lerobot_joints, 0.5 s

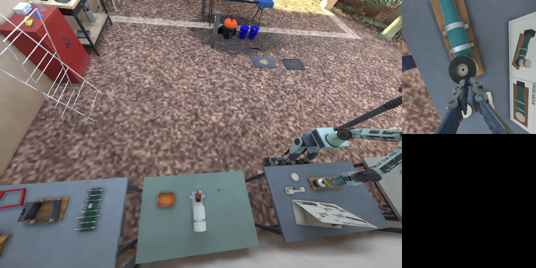R joints -8 27 -49 110 25 53 40, 410 -232 1011, 0 -1 -100, 100 -4 0, 8. Torso joints 386. Base. Camera 455 -1507 2117, -45 13 -88, 10 99 10
{"j1.pos": -8.0, "j2.pos": 27.0, "j3.pos": -48.7, "j4.pos": 110.3, "j5.pos": 24.9, "j6.pos": 53.4, "j7.pos": 39.7, "grip.pos": 6, "t1.pos": 386.5, "forward.pos": 0.0, "left.pos": 0.0, "turn_left.pos": 0.0}

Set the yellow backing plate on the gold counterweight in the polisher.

{"j1.pos": -8.0, "j2.pos": 28.0, "j3.pos": -46.9, "j4.pos": 112.1, "j5.pos": 25.6, "j6.pos": 51.5, "j7.pos": 37.8, "grip.pos": 4, "t1.pos": 386.4, "forward.pos": -0.1, "left.pos": 0.0, "turn_left.pos": 0.0}
